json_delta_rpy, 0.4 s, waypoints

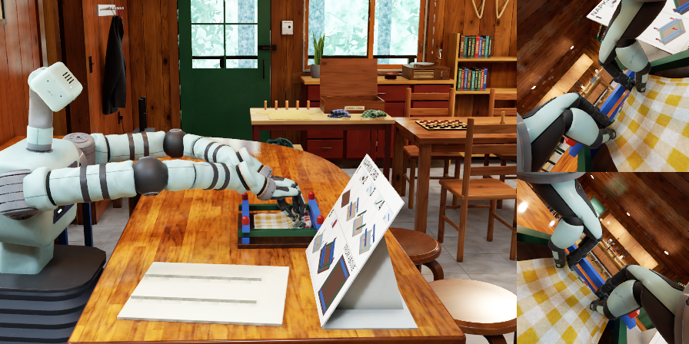R 752 48 1060, 36 12 -93, 89 27 38, 0, tips 13 29 104, 17 42 105, 5 42 105. L 747 131 1056, 37 -6 -93, -91 18 -38, 0, tips 14 -29 104, 18 -41 105, 4 -42 106. Base. Camera 695 -1695 1626, -3 97 -24, 100 3 0

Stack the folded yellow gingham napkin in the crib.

{"right": {"position": {"x": 0.0, "y": 1.0, "z": 1.0}, "rotation": {"roll": -0.1, "pitch": -0.3, "yaw": 0.2}, "grip": 0.39, "thumb": {"thumb_x": -1.0, "thumb_y": -12.4, "thumb_z": 0.4}, "index": {"index_x": 0.1, "index_y": 19.4, "index_z": 0.1}, "middle": {"middle_x": -0.8, "middle_y": 18.9, "middle_z": 0.0}}, "left": {"position": {"x": 2.1, "y": 1.2, "z": -0.6}, "rotation": {"roll": 0.0, "pitch": 0.0, "yaw": -0.1}, "grip": 0.32, "thumb": {"thumb_x": -1.0, "thumb_y": 8.4, "thumb_z": 0.4}, "index": {"index_x": 0.0, "index_y": -17.3, "index_z": 0.5}, "middle": {"middle_x": -0.4, "middle_y": -15.7, "middle_z": -0.7}}, "base": {"forward": 0.2, "left": -0.2, "turn_left": 0.0}}
